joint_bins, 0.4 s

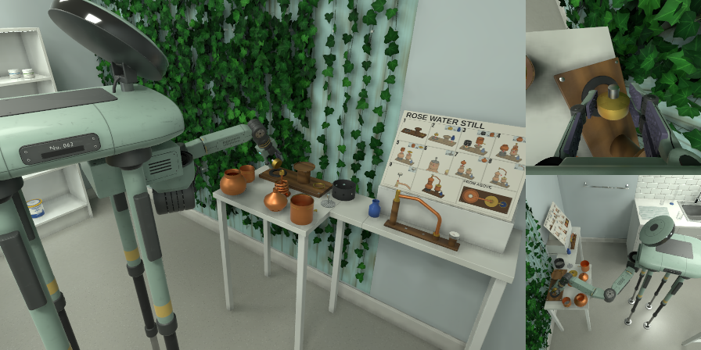R joints -72 84 81 85 115 68 -104, 858 340 83, 54 18 -82, 84 -5 54, 50. Torso joints 592. Base. Camera -50 -824 724, 52 73 -44, 81 -59 -2

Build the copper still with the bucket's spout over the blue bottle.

121 131 142 147 156 112 149 89 128 128 128 128
